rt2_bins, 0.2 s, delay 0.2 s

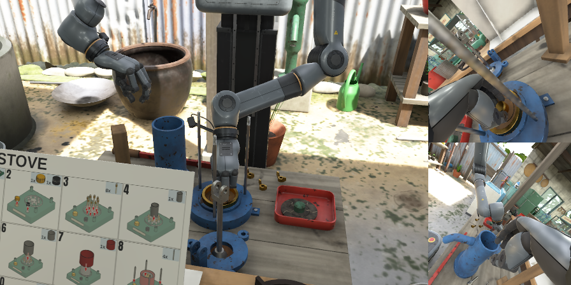R 403 -238 253, 5 24 -97, 20 95 25, 23, tips 17 27 124, 25 67 124, 6 66 124, -13 40 66. L 513 2 53, 4 0 -100, -98 -22 -4, 20, tips 17 -29 123, 25 -65 124, 6 -64 124, -14 -43 56. Base. Camera 1312 126 685, -85 -15 -51, -17 98 0

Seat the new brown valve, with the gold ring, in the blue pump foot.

0 128 132 122 137 128 137 194 128 128 128 128 128 128 128 128 128 128 128 128 128 128 128 128 128 128 241 126 139 132 129 121 130 128 123 130 128 128 128 128 128 128
